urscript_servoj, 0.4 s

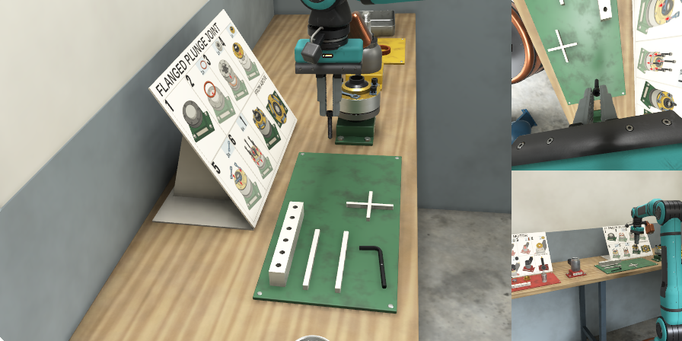R joints 26 7 91 0 81 69, 664 -290 962, 0 1 -100, 100 -9 0, 12. Camera 655 687 1427, 13 -85 -51, -99 -11 -8
servoj([0.4511, 0.1229, 1.5956, 0.0085, 1.4215, 1.2106])
rq_move(227)

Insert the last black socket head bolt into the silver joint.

servoj([0.6231, 0.1743, 1.5002, 0.0017, 1.4646, 1.0404])
rq_move(255)
